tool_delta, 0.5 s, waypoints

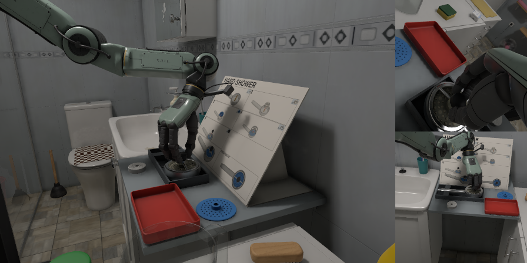R -52 268 696, 0 100 0, -71 0 -70, 24, tips 19 32 149, 31 75 150, 9 75 150, -13 49 80. Base. Camera 342, -1 28 96, 100 2 0

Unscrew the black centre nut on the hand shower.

R500500501500500448483t501514496i499495498m499496497r500500494 B500500500
